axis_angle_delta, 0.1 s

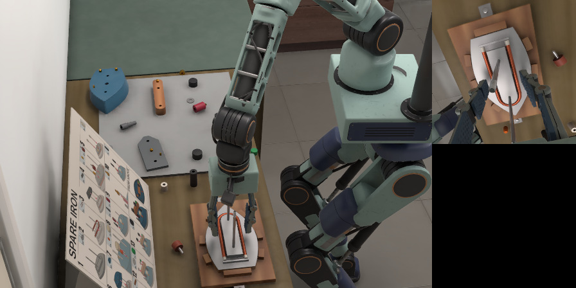R 372 401 846, 0 0 -100, 99 12 0, 61. Base. Camera 420 1418 1988, -1 -75 -66, -100 1 1

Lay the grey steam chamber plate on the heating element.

position: 0.0 0.0 4.6; rotation: -0.91 0.42 0.07 0.1
base: 0.0 0.0 0.0
